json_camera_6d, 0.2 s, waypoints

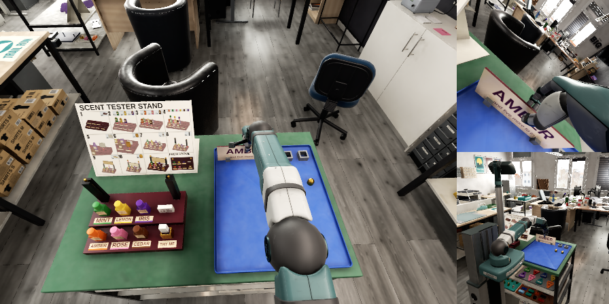R 75 -22 877, 0 60 80, -5 -80 60, 16, tips 15 31 125, 21 62 125, 4 63 126. Base. Head 87 53. Camera 776, 0 -61 -80
{"arm": {"position": [0.075, -0.022, 0.877], "rotation": [-0.999, 0.040, -0.030, -0.049, -0.797, 0.602], "gripper": 0.016, "thumb": [0.015, 0.031, 0.125], "index": [0.021, 0.062, 0.125], "middle": [0.004, 0.063, 0.126]}, "base": [0.000, 0.000, 0.000], "head": [1.520, 0.920]}

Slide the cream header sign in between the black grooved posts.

{"arm": {"position": [0.075, -0.022, 0.877], "rotation": [-0.999, 0.040, -0.031, -0.050, -0.797, 0.602], "gripper": 0.009, "thumb": [0.015, 0.037, 0.125], "index": [0.021, 0.057, 0.125], "middle": [0.004, 0.057, 0.126]}, "base": [0.000, 0.000, 0.000], "head": [1.520, 0.920]}
